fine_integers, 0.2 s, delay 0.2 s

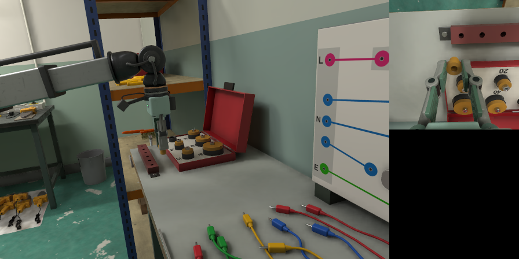R 745 -163 85, 0 -1 -100, 1 100 -1, 23. Camera 611 -871 310, 30 92 -26, 94 -33 -8
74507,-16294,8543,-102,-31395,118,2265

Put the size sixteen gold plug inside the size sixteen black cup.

78714,-3891,8938,-106,-31399,49,14
